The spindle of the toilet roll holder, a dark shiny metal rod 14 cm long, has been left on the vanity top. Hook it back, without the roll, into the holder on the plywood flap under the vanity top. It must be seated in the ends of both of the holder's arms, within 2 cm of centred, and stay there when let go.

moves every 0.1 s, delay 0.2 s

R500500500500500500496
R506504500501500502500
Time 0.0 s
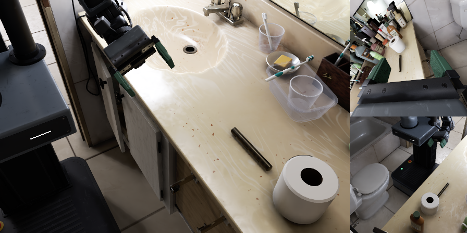C547 R492611383555524420419538455094e433522402

R516510499502499505491
R527516498503498508500
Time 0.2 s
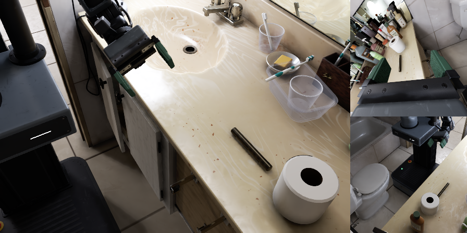C547 R492611383555524420419538455094e433522402

R533521498504497510485
R537523498505497512500
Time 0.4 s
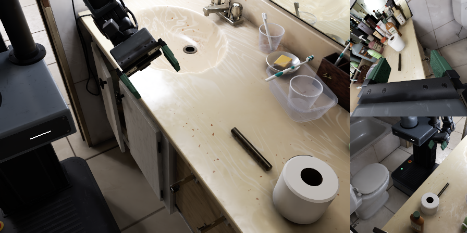C547 R496614382555528421418535455092e435523402

R540525498506497513494
R542526498506497513500
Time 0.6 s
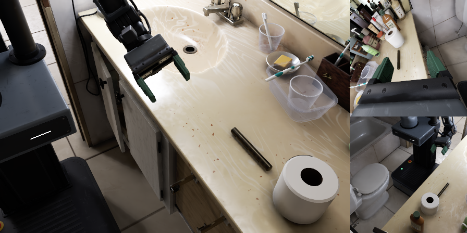C547 R506620382553537424415528455079e441528400

R542526498506497513495
R542526498506497513500
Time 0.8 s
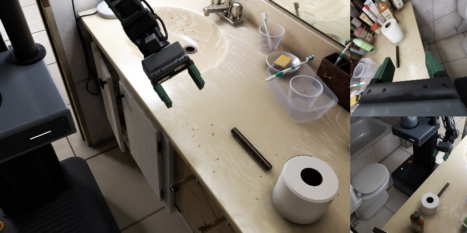C547 R513624381551544426414523454073e444530399

R542526498506497513496
R540524498506496512500
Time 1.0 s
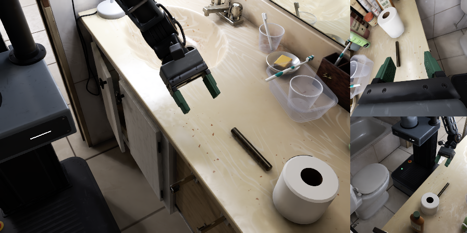C547 R524631381547554430413515453068e451538397

R537522498506497511497
R531519499505497510500
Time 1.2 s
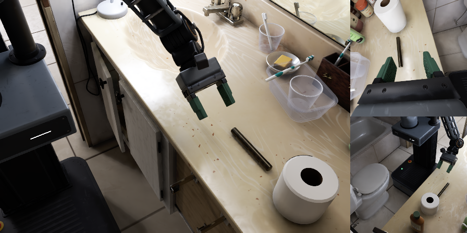C547 R533637380543561433413509452064e456544396

R525516500504497508500
R518511499503498505500
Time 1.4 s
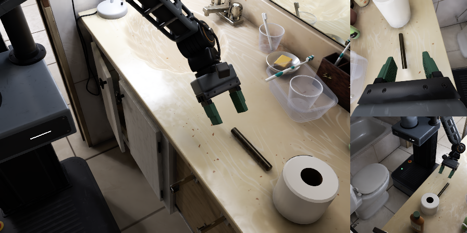C547 R540641380539566436413504451061e460551394

R512508499502499503500
R507504500501499502500
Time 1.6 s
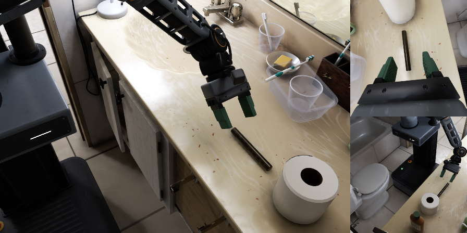C547 R543643380537569438414502450061e461553394

hold
hold
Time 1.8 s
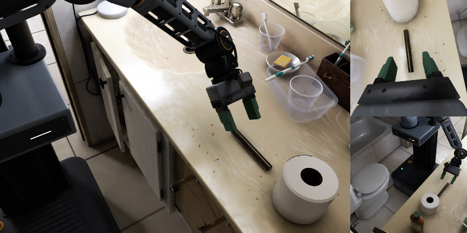C547 R545645380536571439414500449061e463557393

hold
R501502499500500500488
R505509492500501500500
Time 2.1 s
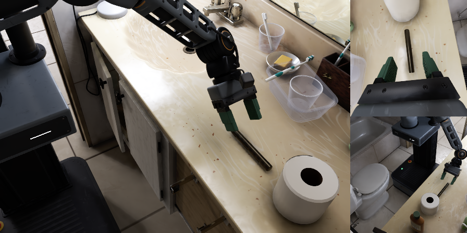C547 R546645380536571439414500449061e463557393

R509517485500501500474
R512522481
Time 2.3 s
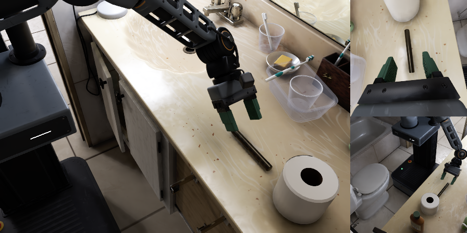C547 R546645379536571439414500449061e463559392

R512523482500500500476
R509519485
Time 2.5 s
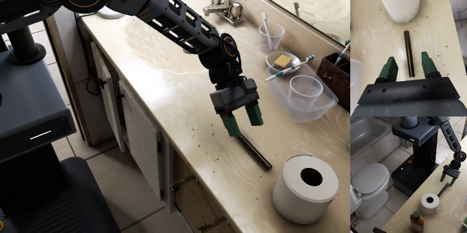C547 R548650375536571439414500450048e465564390

R506514489
R503507494
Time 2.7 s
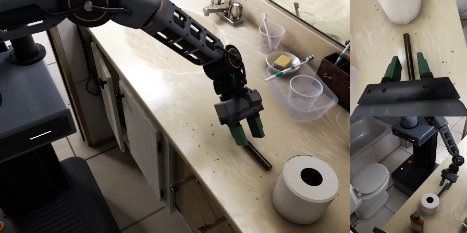C547 R551655372535571439413500450030e467569389

hold
hold
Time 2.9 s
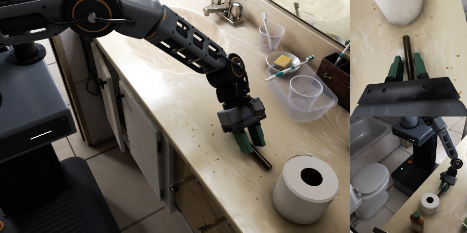C547 R552657370535571439413500450028e467571388

R501501499500500500471
hold
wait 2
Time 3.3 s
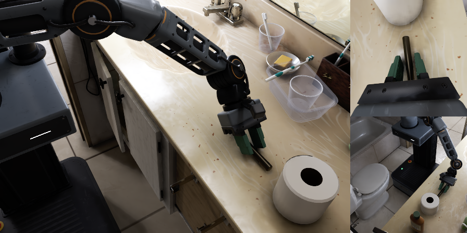C547 R552657370535571439414500450028e467571388

hold
hold
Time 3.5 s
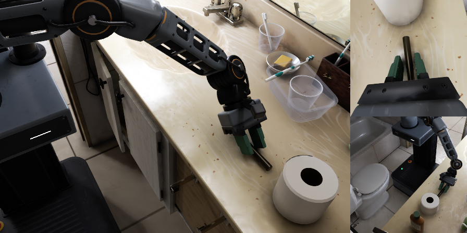C547 R552657370535571439413500450023e467571388

hold
hold
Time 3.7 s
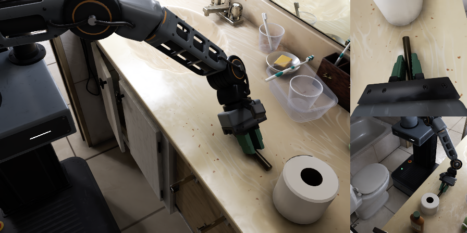C547 R552657369535571439413500450017e467571388

R496492499500500499500
R491482496501500498500
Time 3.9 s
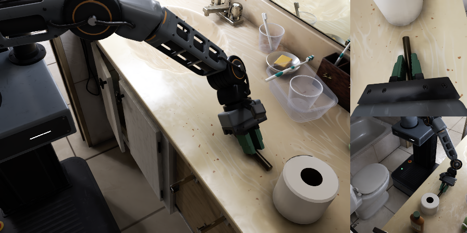C547 R552657369535571439413500450016e467571388

R483475491503500495500
R473478486504500493500
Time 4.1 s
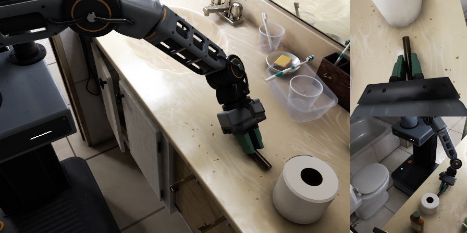C547 R550653369537571439414502450016e466565387

R462487482505500491500
R455497479506500490500
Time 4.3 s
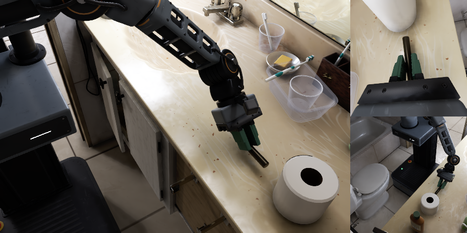C547 R545648366541570442414508450016e463555385

R453502477507500490500
R452504476507500491500
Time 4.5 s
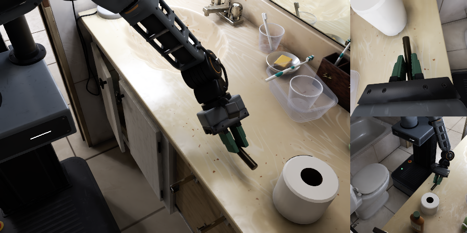C547 R535647361546569445415517450016e460546383

R452506477506500491500
R454510478506501490500
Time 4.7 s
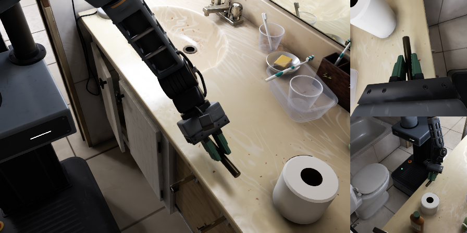C547 R525648356551568448417525451016e457540379

R462521482506501489500
R470535486506500489500
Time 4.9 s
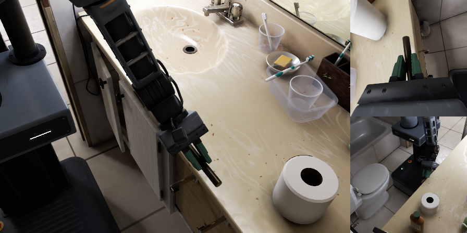C547 R517649353555567450418531452016e456538377

R483546493507499490500
R494550498507500490500
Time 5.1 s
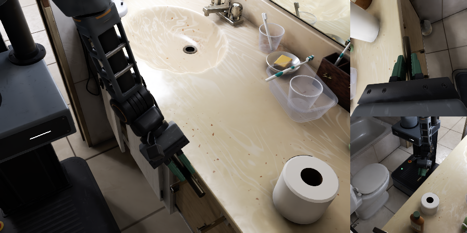C547 R508657348562564454422542454016e458542372

R501550501506500490500
R503547502506500490500
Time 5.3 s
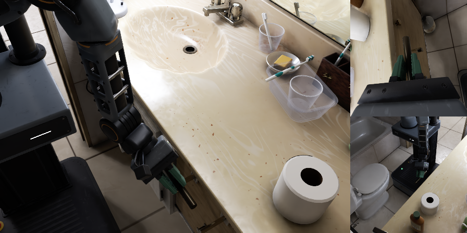C547 R506668348566561457425550456016e463553370

R505540503505500492500
R506531504504500494500
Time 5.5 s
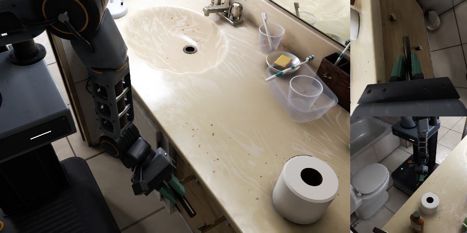C547 R507676348570559459428555458016e465559369

R505521504503500495500
R504513502
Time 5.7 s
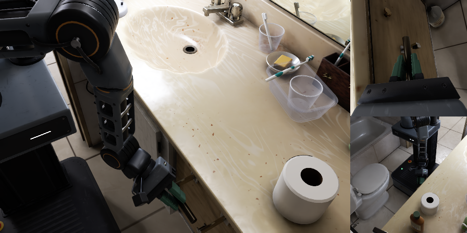C547 R508684349573556461431561460016e468569369

R502506501
hold
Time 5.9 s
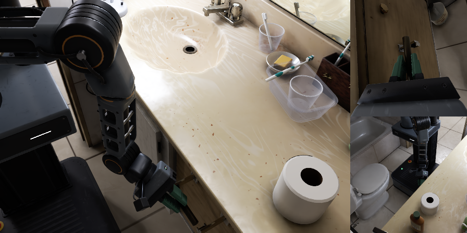C547 R509688349575555462434564461016e469575369

R500500500
R500500500
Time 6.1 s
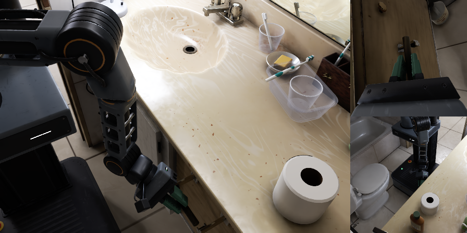C547 R509689350575555462434564461016e469577369

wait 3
R505506503
R509511506
R510514507
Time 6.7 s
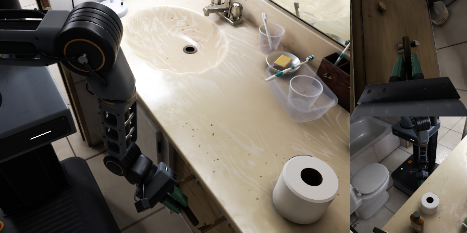C547 R509689350575555462434564461016e469578369

R509514506
R505514504
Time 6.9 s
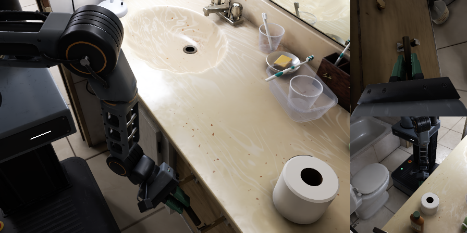C547 R512692351575554462434564461016e469581371

R501513502
R500511501
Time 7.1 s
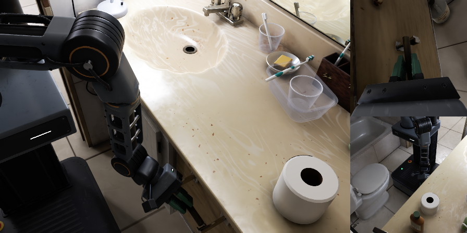C547 R514695352575554462434564461016e469584372

R500511500
R500511500
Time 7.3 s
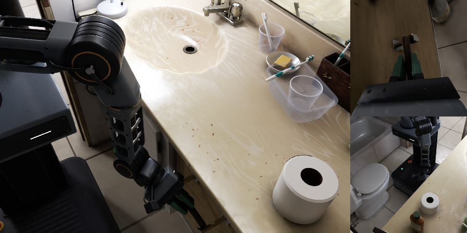C547 R513698353575555462434564461016e469587372

R500509500
R499505500
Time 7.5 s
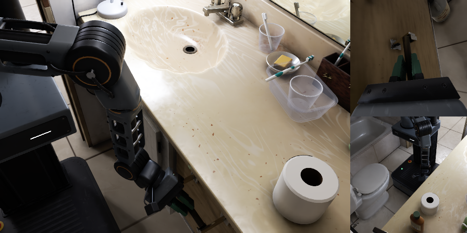C547 R514700353575555462434564461016e469588372

hold
hold
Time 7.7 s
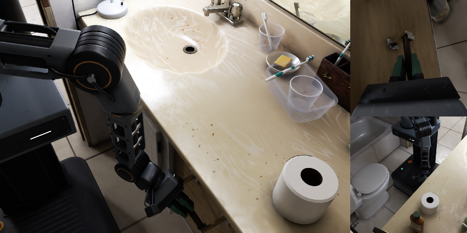C547 R514702353575555462434564461016e469590372

R500501499500499500511
hold
R499501499500500500500
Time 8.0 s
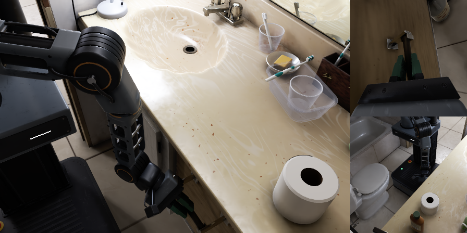C547 R514702353575554462434564461016e468590372

hold
R500501500
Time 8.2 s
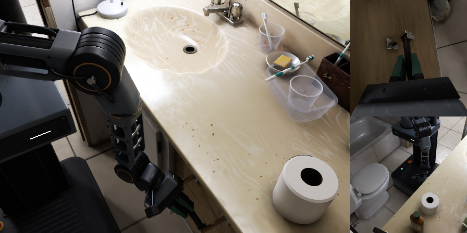C547 R514702353575554462434564461016e468590372

hold
R498496499500500500511
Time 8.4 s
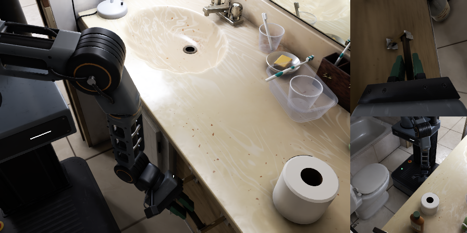C547 R513702353575554462434564461026e468591372

R493490496
R487485492500500500512
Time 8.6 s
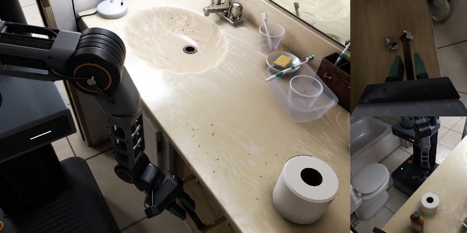C547 R514702353575554462434564461027e468591372

R482482489499500501500
R477483485497501501507
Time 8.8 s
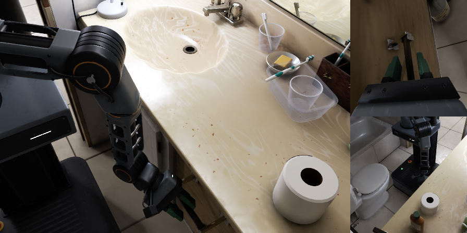C547 R512699352575554462434564461042e469587370

R471487482496502502500
R469492481495502503504
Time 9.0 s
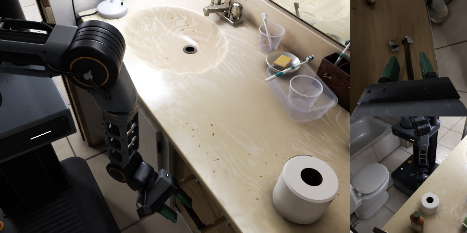C547 R507695349575554462433563461052e469583368

R472494482495502503500
R477496485496502502500
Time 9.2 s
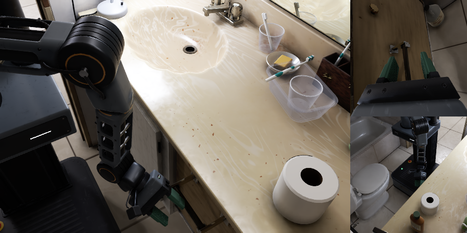C547 R500693345573555459432561460057e468581364

R482497489497501502500
R488499493498501501500
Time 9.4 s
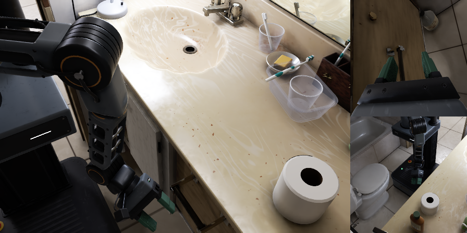C547 R495692341571555456430558459058e468580362

hold
R499500499500500500503
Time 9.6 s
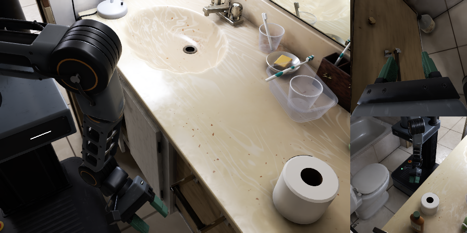C547 R492691340570555455429556458058e468580360

R500500499500500500500
hold
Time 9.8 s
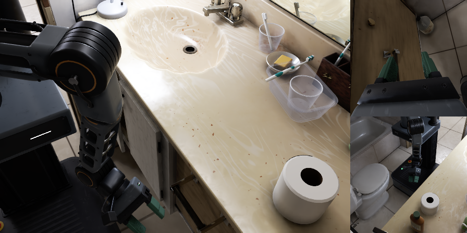C547 R491691339570554454429556458058e468580360

hold
hold
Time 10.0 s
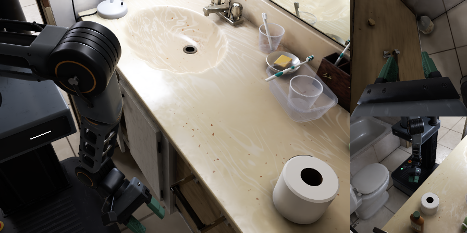C547 R491691339570554454429556458058e468580360

hold
hold
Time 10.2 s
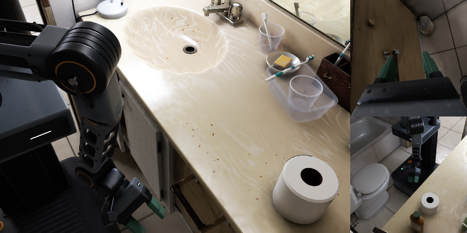C547 R491691339570554454429556458061e468580360

hold
hold
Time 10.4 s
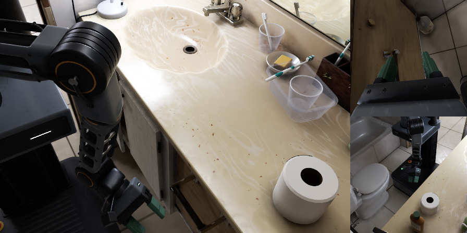C547 R491691339570554454429556458061e468580360

hold
hold
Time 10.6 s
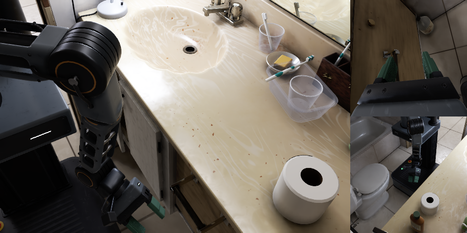C547 R491691339570554454429556458061e468580360

hold
hold
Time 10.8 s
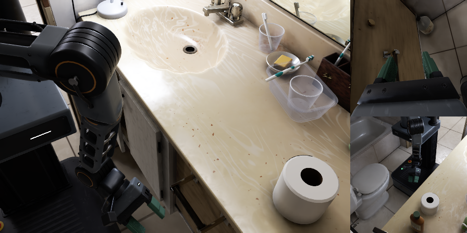C547 R491691339570554454429556458061e468580360

done
